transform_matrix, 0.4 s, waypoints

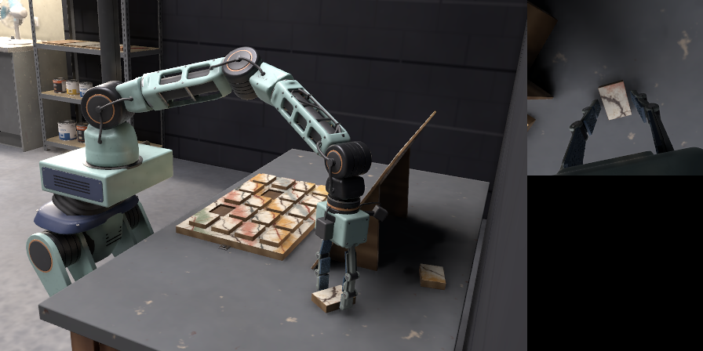R 665 -73 30, 0 -1 -100, 83 -56 0, 68. Base. Camera 921 -981 599, -40 85 -33, 90 44 4
matrix: 0.563 0.827 -0.002 0.665 0.827 -0.563 -0.008 -0.073 -0.007 0.003 -1.000 0.030; gripper: 0.068
base: 0.000 0.000 0.000

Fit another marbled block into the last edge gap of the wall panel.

matrix: 0.555 0.832 -0.002 0.665 0.832 -0.555 -0.008 -0.073 -0.007 0.003 -1.000 0.030; gripper: 0.046
